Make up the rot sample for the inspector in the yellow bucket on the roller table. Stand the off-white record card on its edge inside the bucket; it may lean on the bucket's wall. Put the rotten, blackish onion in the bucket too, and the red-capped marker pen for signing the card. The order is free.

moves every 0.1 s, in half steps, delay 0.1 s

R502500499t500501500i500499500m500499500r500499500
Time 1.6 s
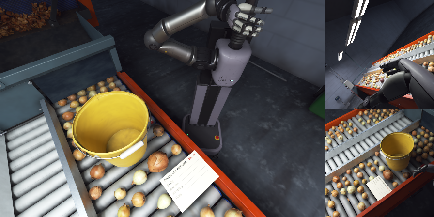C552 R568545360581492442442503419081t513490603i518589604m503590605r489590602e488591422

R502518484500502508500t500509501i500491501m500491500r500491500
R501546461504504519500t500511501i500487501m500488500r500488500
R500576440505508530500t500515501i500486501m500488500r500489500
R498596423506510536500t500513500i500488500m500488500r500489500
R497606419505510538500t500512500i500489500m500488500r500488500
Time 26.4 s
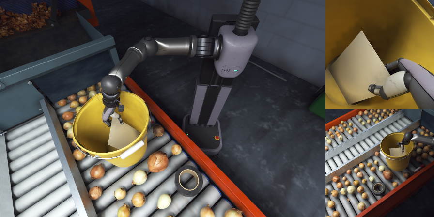C552 R447643339538593497412535469015t513526604i518553606m503552605r490553602e481597418

hold
R510502502
hold
hold
hold
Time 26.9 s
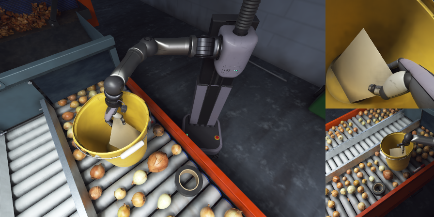C552 R449643339538593497412535469015t513526604i518553606m503552605r490553602e481598419

R508492500504504501500
R516486500510506502500
R525480500516508504500
R531478501518510504500
R535476500521512507500
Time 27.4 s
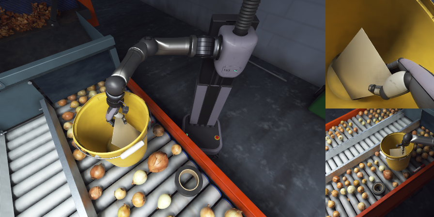C552 R452641339536593501410536474015t513526604i518553606m503552605r490553602e481596417

R537474500521514507500
R541474501523514507500
R541474501523514507500
R541476501523512507500
R541478501521512505500
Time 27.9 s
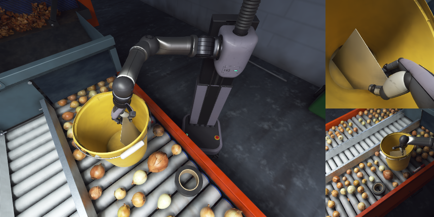C552 R459637339533594512407534488015t513526604i518553606m503552605r490553602e483592411

R539482501519512505500
R537484500518510504500
R533486502516510504500
R531488501514508503500
R528490503512506503500
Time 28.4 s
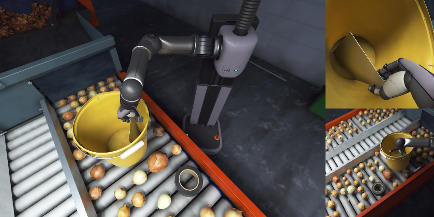C552 R465634340531593521405532499015t513526604i518553606m503552605r490553602e485588406

R524492502509506504500
R518494502507504504500
hold
hold
hold
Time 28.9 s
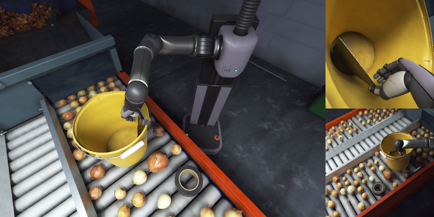C552 R468633340530592525405531503015t513526604i518553606m503552605r490553602e486587404

hold
R502496500t499493500i500507500m501507500r500507500
hold
R502494500
R502490500t500498500
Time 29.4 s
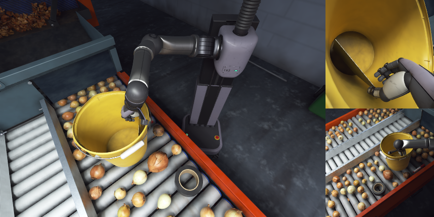C552 R468633340530592525405531503027t512519604i518559606m504559605r490559602e486587404

R502474500
R502450500499500498500
R502422500495498497500
R501404504488494491500
R501406506478488487500
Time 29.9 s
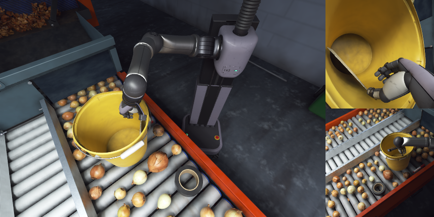C552 R468621340533592522406533500028t512519604i518560606m504559605r490560602e487584405

R505416512470484479500
R523422518472482473500
R546424523476482470500
R579436533488484471500
R604454539500484473500
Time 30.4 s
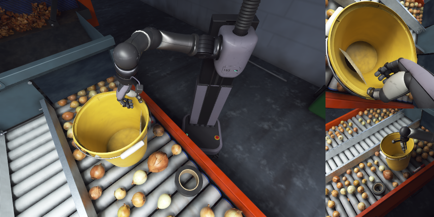C552 R476606343547587512414548483028t512519604i518560606m504559605r490560602e485583412

R619488543509484480500e495496532
R621524545513484487500e491508531
R611562543514484495500
R596592539512484503500
R571616529509484512500
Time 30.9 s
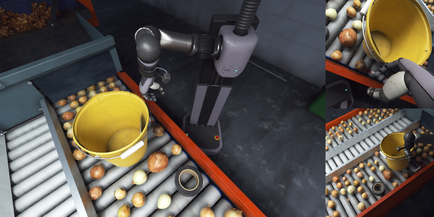C552 R496612351550583522419555478028t512519604i518560606m504559605r490560602e483585418

R549630520509484521500
R523634514512482529500
R499630512512482538500
R471616520513480542500
R448600529510480544500
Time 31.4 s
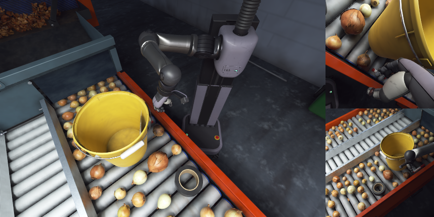C552 R499638354530589534412540472028t512519604i518560606m504559605r490560602e482591418

R431584541508480543500
R421570547506480543500
R421562549505480540500
R427556547504482536500
R442552538504486528500
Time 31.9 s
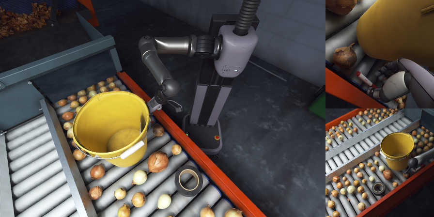C552 R483653363499591540409516462028t512519604i518560606m504559605r490560602e480601426

R456548529504490519500
R475534517501494513500
hold
R497506503
hold
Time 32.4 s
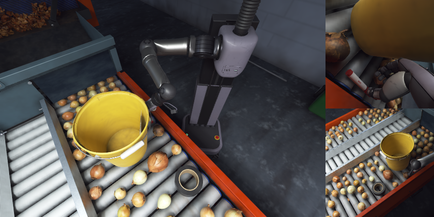C552 R477659367489590541410508458028t512519604i518560606m504559605r490560602e480607430

hold
hold
R502518499500488502500t500498500i500502500m500502500r500502500
R505536497499478504500
R507554497499472506500
R506562499497472505500
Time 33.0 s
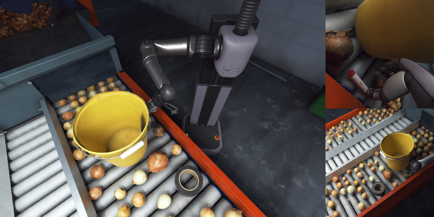C552 R477664367484590540414507450031t512518604i518561606m504561605r490562602e480608432

R504562499497478503500
R504560499
R504552499500492500500
R502542500
R502528500
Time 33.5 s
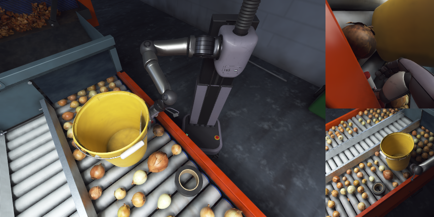C552 R477675366479590537419505442032t512517604i518562606m504561605r490562602e480608431

hold
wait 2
R502500500
hold
Rt500505500i500494500m500495500r500496500
Ri500493500r500495500
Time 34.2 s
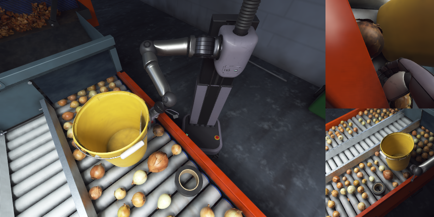C552 R477677367479590537419505441032t512517604i518561606m504561605r490562602e480608430

Rt500505500i500493500m500495500r500495500
Rt500505500i500493500m500494500r500495500
Rt500504500i500493500m500495500r500495500
Rt500504500i500493499m500494500r500495500
Rt501500500m500494500r500495500
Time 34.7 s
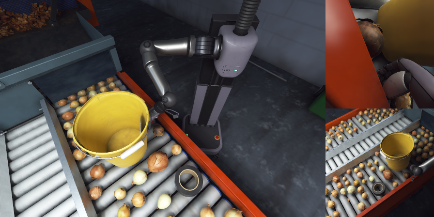C552 R477677367479590537419505441015t512524605i518551606m504553606r490554602e480608430

Ri500498499m500494500r500495500
Rt501506499i500496499m500499499r500492500
Rt501516495i499492497m500499498
Rt502523492i499488496m500497497
Rt502523492i499487495m500495498
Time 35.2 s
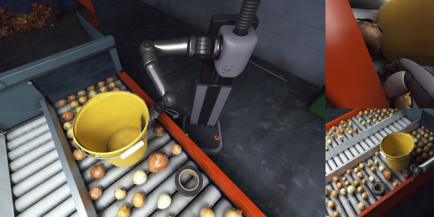C552 R477677367479590537419505441012t513525604i518549606m504550605r490545602e480608430

Ri499486494r500496498
R502490499t501520493i499485494m500494498
R502482499
R502466500t501521492
R502450500r500500501
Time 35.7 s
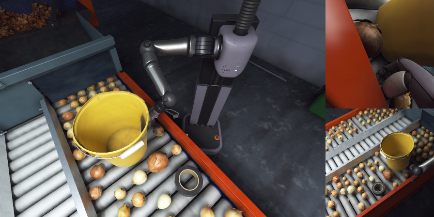C552 R477676366479590537419505441011t512526604i518549606m503550605r490542601e480608431

R502432500r501500500
R502422500
R502416499
R502418500
R502428500
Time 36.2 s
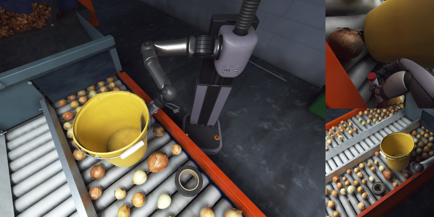C552 R477662366479591537419505441011t512526604i518549606m503550606r491541601e480612435

R502442500
R502464500
hold
R502492499
hold
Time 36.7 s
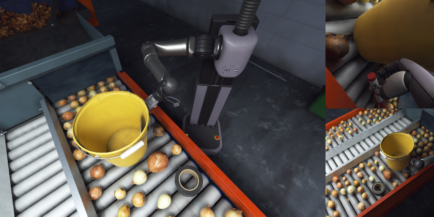C552 R477653367479590537419505441011t512526604i518549606m503550606r491541601e480612436

hold
hold
R512468503494498499500
R524438504487496493500
R542408504477492486500
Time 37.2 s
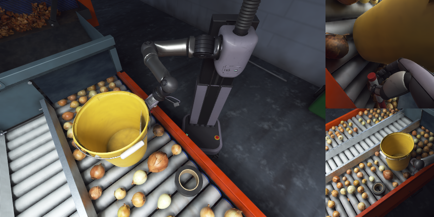C552 R478651366479591536419505441011t512526604i518549606m503550606r491541601e480613437

R555390501469490482500
R562382488468492480500
R560380473472494481500t503520493m500494497r499500500
R548382452479502485500
R532384436486508489500
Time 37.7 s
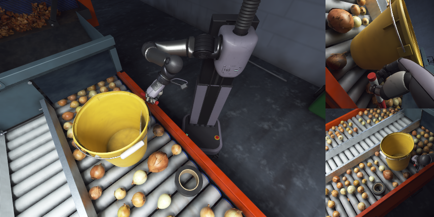C552 R488630364489598516423502436011t512526604i518549606m503550605r490541601e480609435

R510386422494516490500
R491390418499522494500
R470392419501526494500
R450396424503530495500
R430404430501532494500
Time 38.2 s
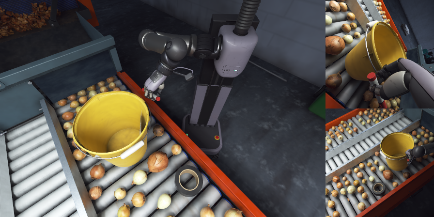C552 R488609349497599515416505446011t512526604i518549606m503550605r490541601e483585421

R415416433501534494500
R401436433497536493500
R390460433496538493500
R388496436490538491500
R388530443488536491500
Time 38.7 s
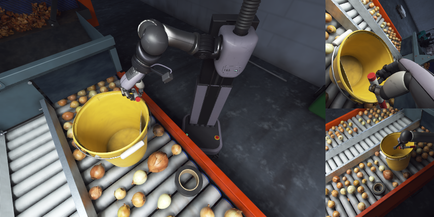C552 R470595335506599514406511468011t512526604i518549606m503550605r490541601e491574407

R396564455486534490500
R406584470483532492500
R422594482485528492500
R437594489487522495500
R452584493489516495500
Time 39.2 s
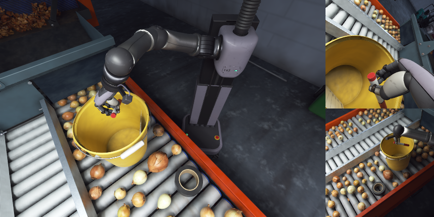C552 R451608327515599503402516488011t512526604i518549606m503550605r490541601e491580399

R466572496493512496500
R480548497
hold
hold
hold
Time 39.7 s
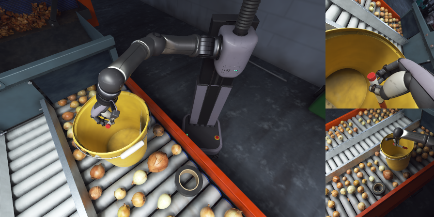C552 R446620326517598498402517494011t512526604i518549606m503550605r490541601e490583398

hold
hold
R504498501
Re508484502
Re512472501
Re516464500
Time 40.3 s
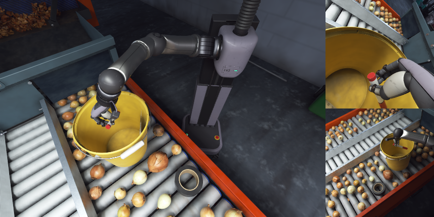C552 R446620326517598498402517493011t512526604i518549606m503550605r490541601e491582398

Re519464496
Re522464495
Re525464491
Re525466489
Re527466490
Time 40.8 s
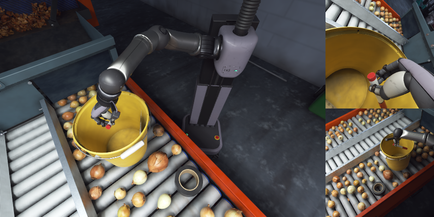C552 R446620326517598498402517493011t512526604i518549606m503550605r490541601e495575397

R501496502e523474489
Re516482493
Rt501520492m501494497
hold
hold
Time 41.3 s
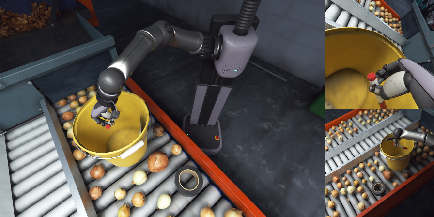C552 R446620326517598498402517494011t512526604i518549606m504550605r490541601e498571396

hold
R502502500
R499530498
R496566493498500500500
R492604490
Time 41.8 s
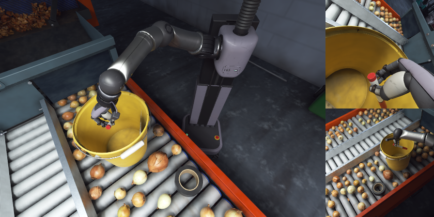C552 R445624325517598498402517493011t511526604i518549606m504550605r490542601e497572395

R491624488
R491630488
R491626488t503520493r500499500
R492612492
R494598492
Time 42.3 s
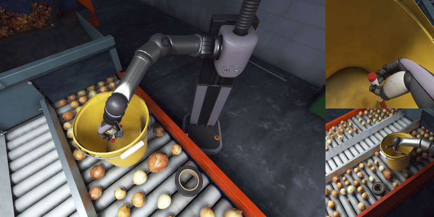C552 R443648322518598497402518493011t512526604i518549606m504550605r490541601e495583390

R497580497
R499562498
R500538500
R502518500
hold
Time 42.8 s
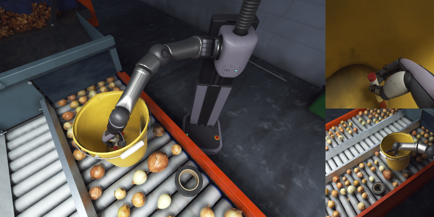C552 R442660322518598497402517493011t512526604i518549606m504550605r490541601e495590387

hold
hold
Rt502515495i499489496m500495498
R501496502t501505499i500496499m500498499
R503494503t500499500i500501500m500501500r500501500
R503492503t500498500i500502500m500502500r500503500
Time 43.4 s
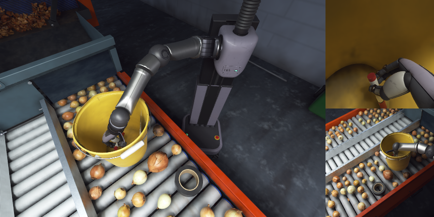C552 R442660322518598497402517493013t512524604i518550606m504550605r490541601e495590387

Rt500497500i500503500m500504500r500504500
R503490503t500496500i500504500m500505500r500505500
R505472505500504500500t500490500i500513499m500512500r500520501e505482503
R508448510500506500500t501483500i500520499m500514500r500524502e506464510
R518418519501512502500t501477500i500525500m500519501r500528502
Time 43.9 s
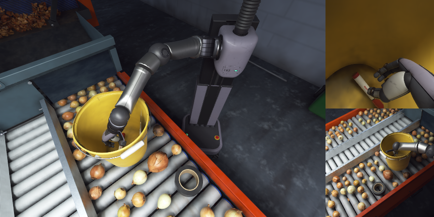C552 R442657322518598497402518495035t512515605i518562605m504562605r489559602e495587388

R528392527501518504500t501479500i500522500m500522500r500521501
R541376536503526507500t500485499m500519499r500518500
R548370540502530509500t500492499i500508499m500512499r500513499
R555368544504532509500
R561370545504534509500
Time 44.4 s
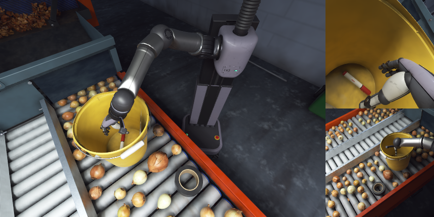C552 R450634328513599495402513511081t512492604i518586605m504586605r489586603e499570396

R568372545504536509500
R576378545506538510500e552424531
R587388547506538510500e559428528
R599400550506538510500
R613420553505538512500
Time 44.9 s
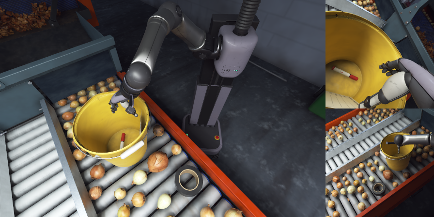C552 R464612337505600495407507535081t512492604i518587605m504586605r489587603e508555402

R622446556505540512500
R626484557504540511500
R623524554504540511500
R602568545500536508500
R578602535498532508500e527492480
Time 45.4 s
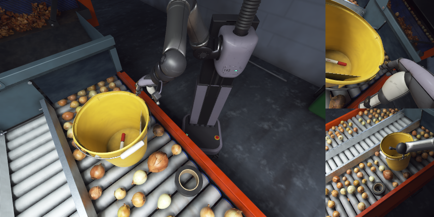C552 R488611348496600497420499560081t512492604i518587605m504586605r489587603e519546407

R548626524495526505500e513506464
R527638517495522505500
R512640509493518503500
R503636505493516503500
R498626501493514503500
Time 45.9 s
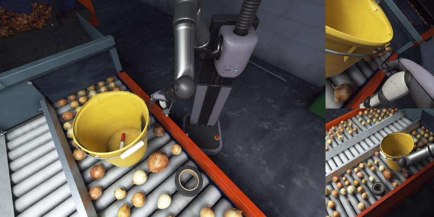C552 R492636350492600494429499570081t512492604i518587605m504586605r489587603e520550397

R496612499493512503500
R497594497
R497576497
R499550498498502500500
R498526500
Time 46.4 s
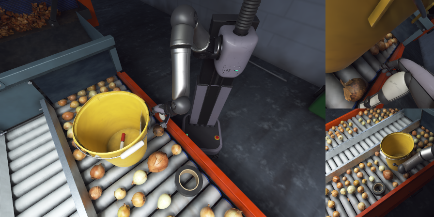C552 R491654349491599492433500574081t512492604i518587605m504586605r489587603e517558388

hold
hold
hold
hold
R504512501494490507500t500499500m500501500r500501500
R504528501487482513500e526496488
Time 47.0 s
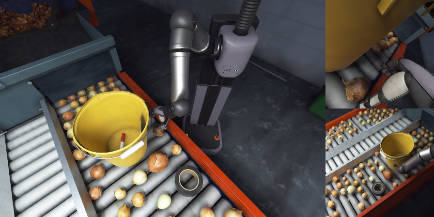C552 R491656349491599491432500574081t512492604i518587605m504586605r489587603e517559387

R504544501484476517500e533502475
R502556499484476515500e533512467
R499560496489480510500
R497562493492486506500
R496556493
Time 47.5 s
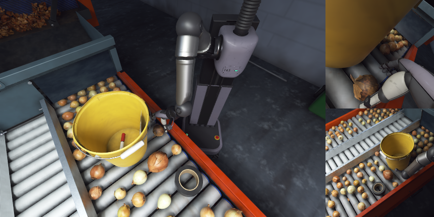C552 R490668348484597480422500563081t512491604i518587605m504587605r489588602e522561381

R496546493
R497528495
R501514496
hold
R502500500
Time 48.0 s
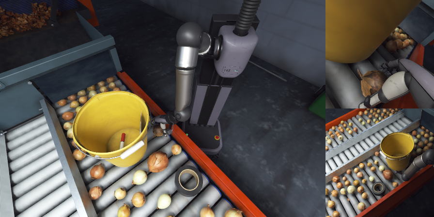C552 R490673347483596479422500562081t512491604i518587605m504587605r489588602e522566377

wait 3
Rt500504501i500496500m500496500r500497500
Rt500505501i500495500m500495500r500496500
Ri500495500
Rt500505500i500495500m500495500r500496500
Ri500495500m500495500r500496500
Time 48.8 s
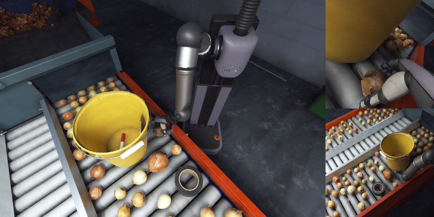C552 R489673347483596479422500562072t512497605i518580605m504582605r489584602e522566377

Rt500503500i500495500m500495500r500496500
Rt500503500i500495500m500495500r500496500
Rt500504500i500495500m500495500r500496500
Ri500495500m500495500r500496500
Rt500504500i500499500m500501500r500496500
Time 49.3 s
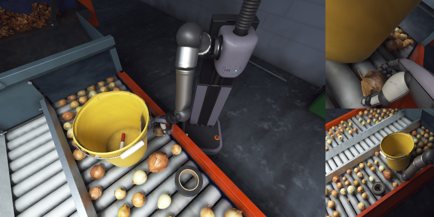C552 R489673347483596479422500562059t512502605i518573605m504575605r489577602e522566377

Rt500503500r500496500
Rt500504500r500496500
Rr500495500
Rt500504500r500495500
Rr500499500
